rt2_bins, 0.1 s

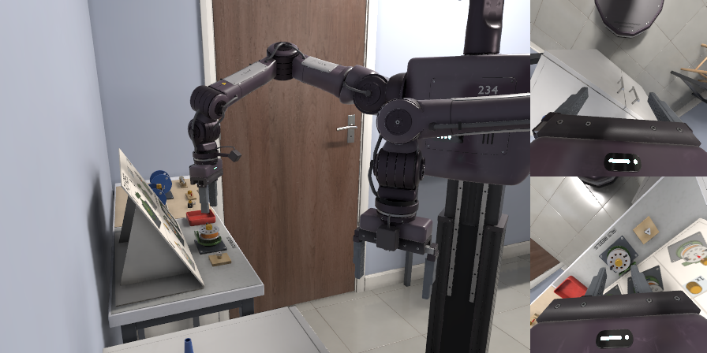R 341 -587 123, 0 0 -100, 94 34 0, 44. L 442 -45 115, 0 0 -100, 0 100 0, 110. Base. Camera 1081 155 486, -77 -57 -27, -59 81 -2

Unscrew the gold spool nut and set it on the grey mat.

0 128 127 126 128 128 123 198 128 128 128 128 128 128 0 128 128 128
